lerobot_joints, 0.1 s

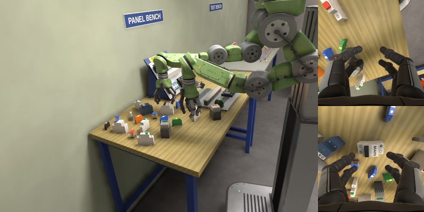R joints -16 23 55 18 140 119 -30, 607 -49 101, 0 0 -100, -99 -11 0, 73, tips 18 -44 147, 18 44 147, -18 44 146, -18 -44 146. L joints -11 -41 92 61 58 -145 26, 415 136 130, 0 0 -100, -73 68 0, 40, tips 18 28 147, 18 -28 146, -18 -28 146, -18 28 146. Torso joints 804. Base. Camera 218 1046 614, 33 -84 -42, -94 -32 -10
{"right_j1.pos": -15.8, "right_j2.pos": 22.9, "right_j3.pos": 55.2, "right_j4.pos": 18.2, "right_j5.pos": 139.9, "right_j6.pos": 118.5, "right_j7.pos": -30.5, "right_grip.pos": 58, "right_thumb_x.pos": 18.5, "right_thumb_y.pos": -44.4, "right_thumb_z.pos": 146.6, "right_index_x.pos": 18.4, "right_index_y.pos": 44.3, "right_index_z.pos": 146.7, "right_middle_x.pos": -18.4, "right_middle_y.pos": 44.3, "right_middle_z.pos": 146.3, "right_ring_x.pos": -18.4, "right_ring_y.pos": -44.3, "right_ring_z.pos": 146.3, "left_j1.pos": -10.6, "left_j2.pos": -41.5, "left_j3.pos": 91.7, "left_j4.pos": 61.3, "left_j5.pos": 57.9, "left_j6.pos": -145.3, "left_j7.pos": 25.7, "left_grip.pos": 32, "left_thumb_x.pos": 18.5, "left_thumb_y.pos": 27.9, "left_thumb_z.pos": 146.6, "left_index_x.pos": 18.4, "left_index_y.pos": -28.2, "left_index_z.pos": 146.4, "left_middle_x.pos": -18.4, "left_middle_y.pos": -28.0, "left_middle_z.pos": 146.3, "left_ring_x.pos": -18.4, "left_ring_y.pos": 27.9, "left_ring_z.pos": 146.2, "t1.pos": 803.7, "forward.pos": 0.0, "left.pos": 0.0, "turn_left.pos": 0.0}

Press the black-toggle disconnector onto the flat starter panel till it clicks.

{"right_j1.pos": -15.7, "right_j2.pos": 22.8, "right_j3.pos": 55.3, "right_j4.pos": 18.2, "right_j5.pos": 139.9, "right_j6.pos": 118.6, "right_j7.pos": -30.6, "right_grip.pos": 58, "right_thumb_x.pos": 18.5, "right_thumb_y.pos": -44.0, "right_thumb_z.pos": 146.7, "right_index_x.pos": 18.4, "right_index_y.pos": 44.2, "right_index_z.pos": 146.7, "right_middle_x.pos": -18.4, "right_middle_y.pos": 44.6, "right_middle_z.pos": 146.3, "right_ring_x.pos": -18.4, "right_ring_y.pos": -44.6, "right_ring_z.pos": 146.3, "left_j1.pos": -10.7, "left_j2.pos": -41.5, "left_j3.pos": 91.7, "left_j4.pos": 61.3, "left_j5.pos": 57.9, "left_j6.pos": -145.3, "left_j7.pos": 25.7, "left_grip.pos": 32, "left_thumb_x.pos": 18.5, "left_thumb_y.pos": 28.2, "left_thumb_z.pos": 146.7, "left_index_x.pos": 18.4, "left_index_y.pos": -29.1, "left_index_z.pos": 146.5, "left_middle_x.pos": -18.4, "left_middle_y.pos": -28.8, "left_middle_z.pos": 146.4, "left_ring_x.pos": -18.4, "left_ring_y.pos": 28.7, "left_ring_z.pos": 146.3, "t1.pos": 803.7, "forward.pos": 0.1, "left.pos": 0.0, "turn_left.pos": 0.0}
